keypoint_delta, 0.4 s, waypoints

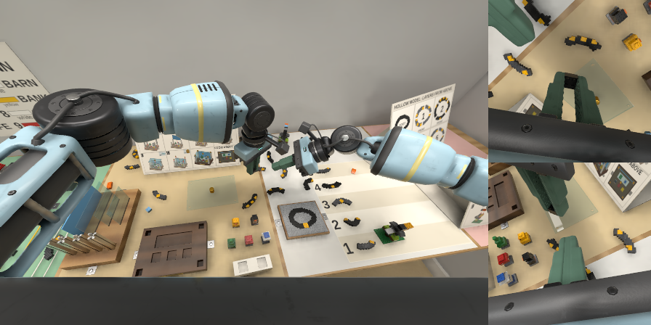R 105 424 365, -79 61 10, 12 0 99, 0. L 28 430 361, 0 100 0, -71 0 -70, 14. Base. Head 0 48. Camera 593, 0 74 67, 100 0 0

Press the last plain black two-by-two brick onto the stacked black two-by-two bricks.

R502500498500500497501500506 L504499498509500510488500490 B477462433 E503500
